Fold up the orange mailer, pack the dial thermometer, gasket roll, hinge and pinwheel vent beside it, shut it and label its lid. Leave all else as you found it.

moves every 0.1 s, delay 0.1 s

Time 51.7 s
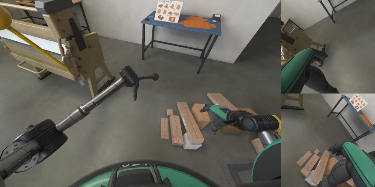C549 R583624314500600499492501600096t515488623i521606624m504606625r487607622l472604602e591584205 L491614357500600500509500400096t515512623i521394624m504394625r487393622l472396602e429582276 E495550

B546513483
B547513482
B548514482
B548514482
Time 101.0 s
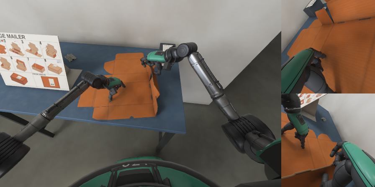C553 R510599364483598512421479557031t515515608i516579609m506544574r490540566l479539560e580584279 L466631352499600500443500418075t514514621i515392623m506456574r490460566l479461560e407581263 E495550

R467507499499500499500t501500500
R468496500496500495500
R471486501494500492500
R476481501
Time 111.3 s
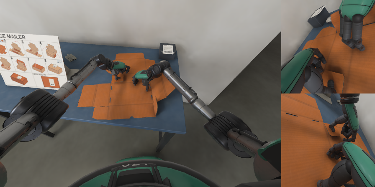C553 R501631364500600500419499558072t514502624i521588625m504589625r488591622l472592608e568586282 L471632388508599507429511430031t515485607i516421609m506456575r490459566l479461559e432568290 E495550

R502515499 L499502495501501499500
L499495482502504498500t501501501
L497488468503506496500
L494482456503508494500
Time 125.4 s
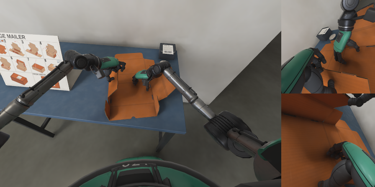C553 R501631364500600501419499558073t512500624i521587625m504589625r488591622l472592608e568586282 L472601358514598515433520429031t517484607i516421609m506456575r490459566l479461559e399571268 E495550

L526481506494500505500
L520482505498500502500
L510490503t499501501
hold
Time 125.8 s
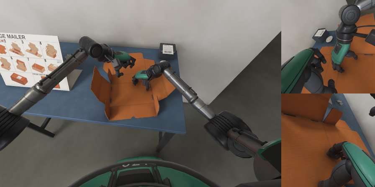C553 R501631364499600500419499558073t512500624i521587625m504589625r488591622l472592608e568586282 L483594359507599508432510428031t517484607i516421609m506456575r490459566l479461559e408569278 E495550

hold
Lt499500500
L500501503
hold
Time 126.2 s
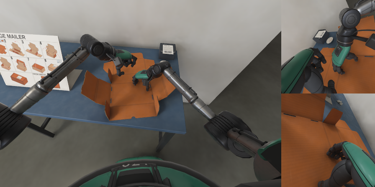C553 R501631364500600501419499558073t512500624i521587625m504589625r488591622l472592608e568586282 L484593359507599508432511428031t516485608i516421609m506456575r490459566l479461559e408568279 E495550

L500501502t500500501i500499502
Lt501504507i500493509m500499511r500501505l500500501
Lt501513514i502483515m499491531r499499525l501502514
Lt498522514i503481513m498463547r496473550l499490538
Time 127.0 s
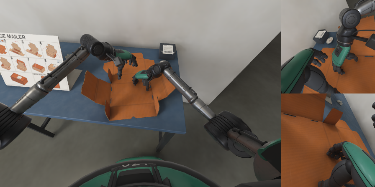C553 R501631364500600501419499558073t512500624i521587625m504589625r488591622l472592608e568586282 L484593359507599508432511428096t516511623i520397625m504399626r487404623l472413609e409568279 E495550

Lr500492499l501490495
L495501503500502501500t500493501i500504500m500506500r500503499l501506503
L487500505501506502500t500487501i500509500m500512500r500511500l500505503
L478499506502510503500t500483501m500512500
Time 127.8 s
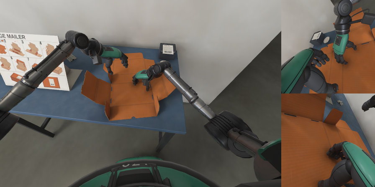C553 R501630363500600500418500557073t513502624i521590626m504590625r487591622l472592608e569586282 L470592362503599511416509446062t515490625i521412626m504414625r487414622l473413609e404565277 E495550

R484491482t501487498i500511499m500515500r500513500l500510495 L473504512502517504500t500491500i500511500m500512500r500512500l500512500
R482499478500499500500i500508499r500510499l500507496 L476507514501517504500t500498500i500511500m500505500r500505500
R488507485i500505499 L479511516500517504500t500498500i500505500m500505500r500504500l500503500
R494513494i500502499 L482515519500517504500t500501500m500501500l500501500
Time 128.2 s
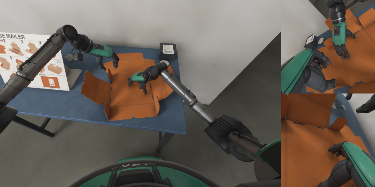C553 R495629356500600500416500555096t515489623i521604625m504606625r487605622l472603603e569588280 L459595368501599513405505470040t515480625i521425626m504426626r487426622l472425609e404562280 E495550

R497516498t500499500 L484520521500517504500t500493499i500503499m500504499
R499514499 L488523517499514503500t500498500i500503500m500501500
R500513498 L493525510t500494499i500504499m500502499
L496521506500502501500t500502500i500501500m500500501
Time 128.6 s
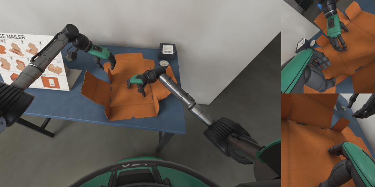C553 R493631356498600502416497555096t515487623i521602625m503604625r487607621l472604602e568589278 L453603375499599512400501491033t515477624i521428625m504428625r488427622l472426609e414557289 E495550

Rm501504501
Ri501505498 Lm500499500
Rt501502501m501505501
Rm501506501
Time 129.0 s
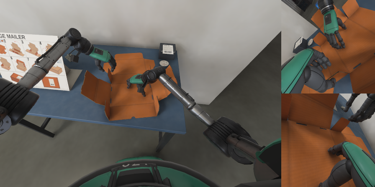C553 R493631356498600502417497555096t514487623i521602625m503604625r487607621l472604602e568589278 L452607376499599512400500492035t515478624i521429625m504428625r488427622l472426609e416558290 E495550

Ri500504499m502506501
Rm502507501 L499502502
Rt502502500 L498502502
hold
Rm501508500
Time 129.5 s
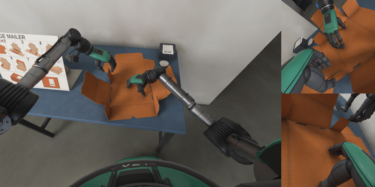C553 R493631356498600503417497555096t515488623i521605624m504604626r487607621l472604602e568589278 L452607376499599512400500492035t515478624i521429625m504428625r488427622l472426609e416558290 E495550

hold
Rm501508500
Rm501509499
Rt502503500
Rt502503501
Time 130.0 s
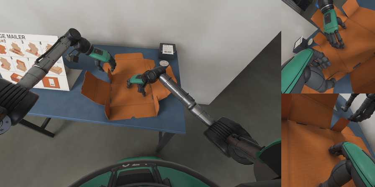C553 R494631356498600502417497555096t515488622i521606624m504607626r487607621l472604602e568589278 L452607376499599512400500492035t515478624i521429625m504428625r488427622l472426609e416558290 E495550

Rt502504501m501504500
Rm501503500
Rm501501500
Rt503505501m500500501
Rm500499501
Rm500498501
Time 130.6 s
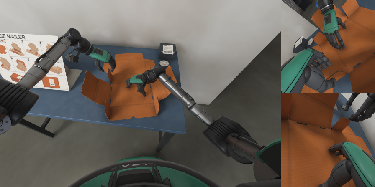C553 R494631356499600502416498555096t515488622i521606624m505611624r487607621l472604602e568589279 L452607376499599512400500492035t515478624i521429625m504428625r488427622l472426609e416558290 E495550

hold
Rm500496502
Rm500495502
Rm500495502
Rm500494502
Rm500493502
Rm500492503
hold
Rm500491503
Rm500491502
Rm500490502
hold
Rm500489502 L500502502t500498500i500502500m500502500r500503500l500502500
L500509502t500497500i500501500m500501500r500504500l500504500
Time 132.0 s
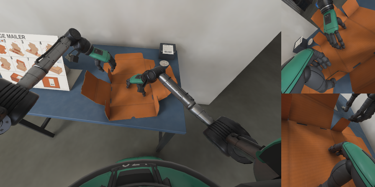C553 R493631356498600502416498554096t515487622i521606624m504609625r487607621l472604602e568589279 L452607376499599512400500492035t515478624i521429625m504428625r488428622l472426609e416558290 E495550

Rm500488502 L500518502t501487498i500506499m500503500r500505500l500505500
L500522502t500497500i500503500m500503500r500504500
Rm500487502 L500520502t499498500i500504500m500504500r500506500l500505500
L500512501t499500501i500503500m500504500r500506500l500505500
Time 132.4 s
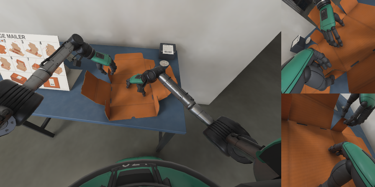C553 R493631356498600502416498554096t515487622i521606624m504609625r487607621l472604602e568589279 L452614376499599512400500492023t516471624i521433625m504431625r488433622l472431609e419559290 E495550

Rm500487503 L500505501i500504500m500504500r500506500l500505500
Rm500486503 Lt500497500i500504500m500504500r500506500l500505500
Lt500496500m500504500r500506500l500505500
Lt500496500i500504500m500504500r500506499l500505500
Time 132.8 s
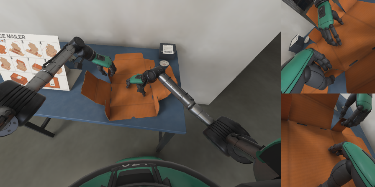C553 R493631356498600502416497554096t515487622i521606624m504608625r487607621l472604602e568589279 L452616376499599512400500492018t515470624i521438625m504436625r488441622l472437609e420560290 E495550

Rm501485502 Lt500496500i500504500m500504500r500506499l500505500
Lt500496500i500504500m500505500r500505500l501505500
Lt500496500i500504500m500505500l501506500
Rm501484502 Lt500496500i500504500m500505500r500502500
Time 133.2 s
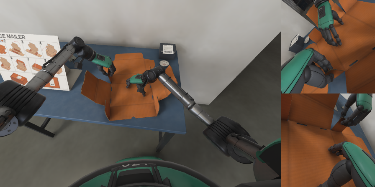C553 R493631356498600502416497554096t515487622i521606624m504608625r487607621l472604602e568589278 L452616376499599512400500492008t515465624i521442625m504442625r487448622l472444609e420560290 E495550

L500501501501500500500t500496500i500504500m500505500
L501501498504500500500t500501500i500504500m500505500
Rm501484503 L502501495508500501500i500505500m500504500
Rm500485503 L502502493511500501500t502485495i500506497m500502498r500502499l500502500e474513478
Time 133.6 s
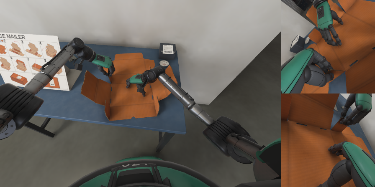C553 R493631356498600502416497554096t515487622i521606624m504606625r487607621l472604602e567589278 L452616375498599517400500492002t515464625i521447625m504447625r487448622l473447609e418561289 E495550

L502502491512500500500t504470487i499512494m500504497r501504498
L502503488511500500500t505462480i499515491m501507495r501504498l500501500
L502504487510500501500t505465481i499517491m501509495r501505498
L503506484506500500500t506466482i500518491m501510495r501506497
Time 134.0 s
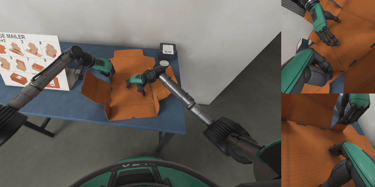C553 R493631356498600502416497554096t516487622i521606624m504605625r487607621l472604602e568589278 L453616372497594534400500492000t514460623i519448624m504448625r488448622l473449609e407566279 E495550

Rm500487502 L503507481l500501500
Rt501504501 L503510479498500500500
Rt501504501m499490502 L503513480496500500500r501504498
Rm498491502 L502517481
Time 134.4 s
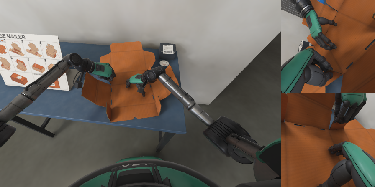C553 R493631356498600502416497554096t516488622i521606624m506602626r487607621l472604602e568589278 L454616365497592539400500492000t513460624i520448624m505448624r488449621l472449609e401569272 E495550

Rm498492502 L502520482495500500500
Rm497493502 L501523484495500500500
L500526487t509466482m500508496l500501499
Rm498494502 L499527490495500500500
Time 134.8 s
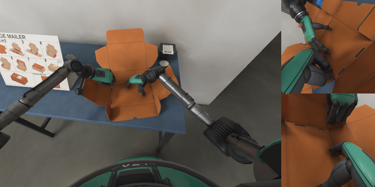C553 R493631356498600502416497554096t515489622i521606624m505603626r487607621l472604602e568589279 L455620359497593537400500492000t512460623i520447625m505448624r488449621l473449609e398571268 E495550

Rm498494502 L499527493
L498521497
Rm498495501
L497509503
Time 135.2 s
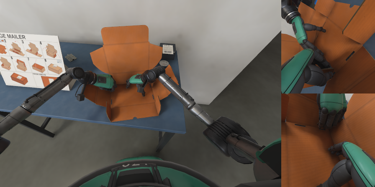C553 R493631356498600502416497554096t515489622i521606624m505604626r487607621l472604602e567589279 L456627355497594535400500493000t514459623i520447625m504448624r488449621l473450609e398573265 E495550

Rt503503500m497496501
hold
Rm497497502
hold
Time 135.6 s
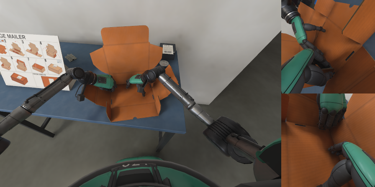C553 R493631356498600502416497554096t515490622i521606624m504605625r487607621l472604602e567589279 L456627355497594535400500493000t514459623i520447625m504448624r488449621l473450609e398573265 E495550

Rt503502501m497497501
Rm497497501
Rm497498501
Rt504502501
Rm497499501
Rm497500501 Lt508467482m500508497r500503499
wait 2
Rm497501501
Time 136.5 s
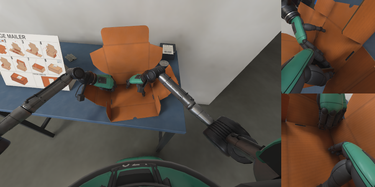C553 R493631356498600502416497554096t515490622i521606624m504604625r487607621l472604602e567589279 L456627355497594534400500493000t515459623i520447625m503448624r487449621l473450609e398573265 E495550

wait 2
Rt504502500m496502501
hold
Rm496502501
Rt505501501m497502501
hold
Rm498501500
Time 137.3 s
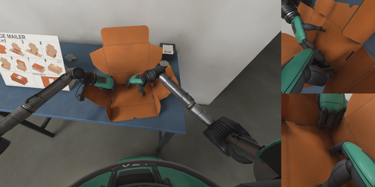C553 R493631356498600502416497554096t516490622i521606624m503606626r487607621l472604602e567589279 L456627355497594534400500493000t515459623i520447625m503448624r487449621l473450609e398573265 E495550

hold
Rm498502500
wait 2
Li499520490r501504498l499501500
R502512500m499502501
R502509500t503502500
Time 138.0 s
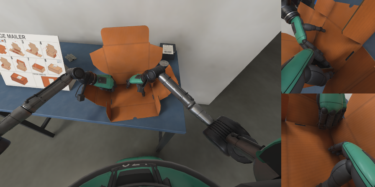C553 R493631356498600502416498554096t516490623i521606624m503606625r487607621l472604602e567589279 L456627355497594534400500493000t515459623i521447625m503448624r488449621l472450609e398573265 E495550

R502503500
R501492501
R502477501499500499500t499511503i500494501m500496500r500496500l500498501
R506461496502494498500t497515502i500488501m501489499r500490500l500494504
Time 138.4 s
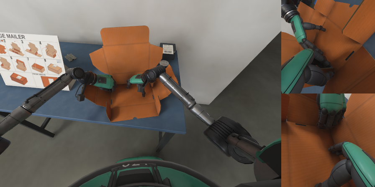C553 R494630354499600500416499554096t518492623i521606624m503608626r487607621l472604602e568588279 L456627354497594534400500493000t516459623i522447625m503448624r488449620l472450609e398573265 E495550

R513455489504488497500t497516501i500486501m501487499r500487500l500492504
R517455485505485497500i500488500m501489500r500487500
R519460483506484497500t499507499i500488500m501488500r500487500l500495503e521492499
R521471479507484498500t500507500i500489500m500488500r500487500l500493503 Lr500503499l501501500
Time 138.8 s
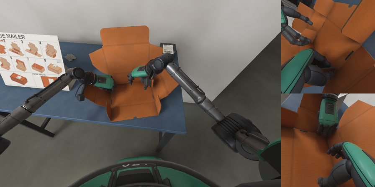C553 R499612351502600506409499542069t515509625i521590626m504595625r487593621l472596606e575585280 L456627354497594534400500493000t516459623i522447625m503448624r488449620l472450609e398573265 E495550

R523482474509484498500t500508500i500488500m500488500r500488500l500488503 Lt505468483
R526491472510485498500t500509500i500489500m500488500r500488500l501484502
R527496471510485498500t500507500i500495500m500488500r500495500l500487500
R527499470510485498500t500502500i500496500m500495500r500495500l500491500
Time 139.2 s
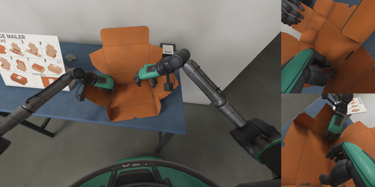C553 R509602341502598521402498520045t515518624i521576626m504580625r487578621l472583610e588583274 L456628355497594534400500493000t516459623i522447625m503448624r487449620l472450609e399573265 E495550

R526500470511486498500t500502500m500496500l500496500
R526503472511486498500t500507499i500494499
R523508477509487499500t501520495i500488497m500494498
R514516490505491499500t500503500i500498500m500499500
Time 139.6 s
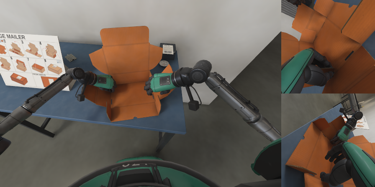C553 R520602329498593537400499498034t515522624i521571625m504573625r487573621l472575609e604578260 L456628355497594534400500492000t516459623i522447625m503448624r487449621l472450609e399573265 E495550

R504520503502496499500t500494501i500505501 Ll502501499
R500514506
hold
Ri500501500
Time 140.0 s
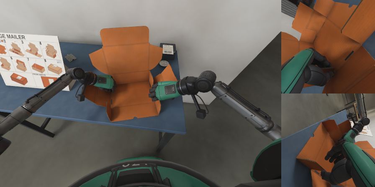C553 R524608327496591542401500490032t515524624i521571625m504571625r487573621l472575609e608576255 L456628354497594534400500492000t516459623i522447625m503448624r487449621l473450609e399573264 E495550

hold
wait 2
R499500500
R499499500
hold
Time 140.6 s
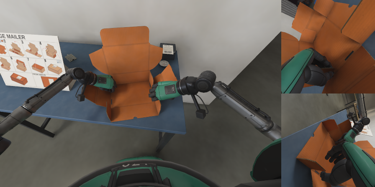C553 R524608327496591542401500490034t515522624i521572625m504572625r487573621l472575609e608576255 L456628355497594534400500492000t516459623i522447625m503448624r487449621l473450609e399573265 E495550

hold
R499502502
R498510506t500501500i500499500r500496500l500496500
R497518510t500508498i500496499m500498499r500494500l500494500
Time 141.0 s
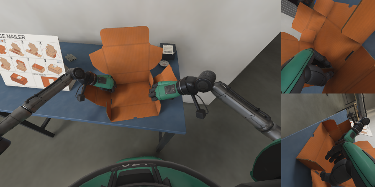C553 R524608327496591542401500490034t515522624i521572625m504572625r487573621l472575609e608576255 L456628355497594534400500492000t516459623i522447625m503448624r487449621l473450609e399573265 E495550

R497521512t500502500i500498500m500498500r500499500l500499500
R498518511t500503500i500496500m500495500r500496500l500496500
R498511507t500501501r500496500l500495500e494507500
Ri500496500m500495500
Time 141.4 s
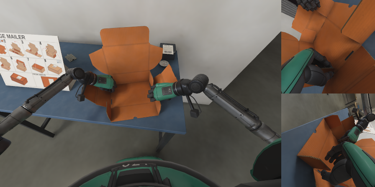C553 R523616331496591542401500490028t515526624i521569625m504569625r487569621l472571610e605579256 L456628354497594534400500492000t516459623i522447625m503448624r487449621l473450609e399573264 E495550

Rt500503500i500496500m500495500r500495500l500494500
Rt500504500i500496500m500495500r500495500l500494500 Lt504468483i497521489l500501500
Ri500496500m500495500r500495500l500494500
Rt500504500i500496500m500495500r500495500l500494500
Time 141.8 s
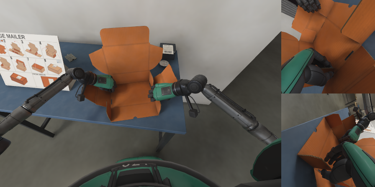C553 R522617332496591542401500490019t515529624i521564625m504563625r487562621l472563610e604580256 L456628354497594534400500492000t516459623i522447625m503448624r487449621l473450609e398573264 E495550

Rt500504500i500496500m500495500r500495500l500494500
Rt500504500i500495500m500495500r500495500l501494500
Rt499504500i500495500m500495500r500495500
R500500501499500500500t499504500i500495500m500495500r500495500
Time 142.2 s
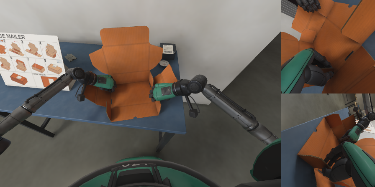C553 R522617332496591542401500490009t516534624i521559625m504557625r487556621l472555610e604580256 L456627354497594534400500493000t515459623i521447625m503448624r487449621l472450609e398573264 E495550

R499500504494500500500t500504500i500495500m500495500
R497500508489500499500t500505500i500495500
R497500511487500498500t501511496i500495498m500498498r500497500l500498500
R497501512486500498500t503525489i499489494m501494496
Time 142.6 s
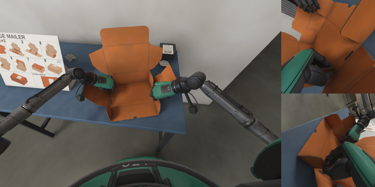C553 R522617333496594534401500490001t515537625i521553626m504552626r487551622l473553610e602580260 L456628355497594534400500492000t515459623i521447625m503448624r487449621l472450609e398573265 E495550

R497502513486500499500t505535480i499484491m501490494
R497502514487500499500t504533482
R497504517492500499500i500482491m501487494r500499500l500499500
R496506520
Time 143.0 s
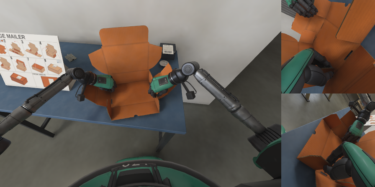C553 R521617337498599515401500489000t514541623i517552624m504554625r487549622l473551610e595581270 L455628355497594534400500492000t515459623i521447625m503448624r487449620l473451609e399573265 E495550

R497509521501500500500
R499512521t505530484m499485492
R500517520502501499500
R500521519m497483491
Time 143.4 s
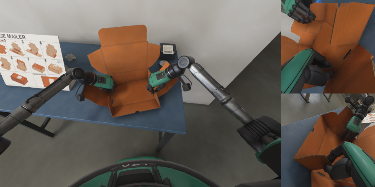C553 R519617345497599514401499489000t515542622i521552624m508555626r487548622l473550610e590581277 L455628355497594534400500492000t515459623i521447625m503448624r488450620l473451609e399573265 E495550

R500525515501501499500t505531483m495487493 L501505499502498500500
R501527512501500500500 L501507497506497501500
R502528509502500500500t510530484i499483492m502484492 L501507496507496501500
R502529506502500499500 L502506495508496501500
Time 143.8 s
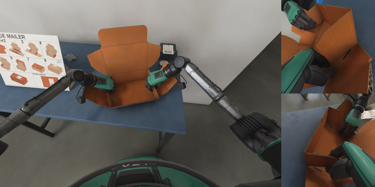C553 R518623351497599515401499489000t509544621i521552624m504557627r487548622l473550610e586581279 L456628354496592539401500490000t515459623i521447625m503448624r487450620l473451609e397573262 E495550

R502522502 L501506496512497502500
R503513500t513528485m500483491 L501506497515499502500
L500506498516500502500t504469484
L500506498514500502500
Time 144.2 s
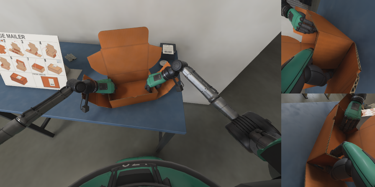C553 R518629354497599516401499490000t509544621i521552624m506557628r487549622l473550610e584582279 L456629353492583555401500486000t515459623i521447625m503448625r487449621l472450609e394575255 E495550

L500508499511500502500
R503507498t510522490i499487494m497486493 L501510499510500502500
R503506498t503508497i500495498m499496498r500499500 L502511499t504466481i498518491m502508495l501500500
R503505498t500499500i500501500m501500500r500501500l500501500 L502512499
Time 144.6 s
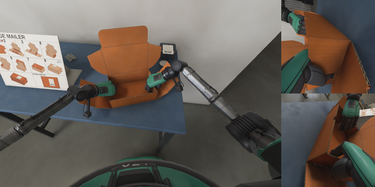C553 R518629354497599517401499490000t509544622i521552624m507557627r487549622l473550610e583582280 L457628354491574566401500486000t516459623i521447625m503448625r487449621l472450609e394576251 E495550

R502503499t500499500i500501500m502501500r500502500l500502500
R501501499t500498500i500501500m501502500r500503500l500503500 L500512498
R501499499t500498500i500501500r500503500l500503500
R501498500t501494501i500505500m500505499r500506500l499507500
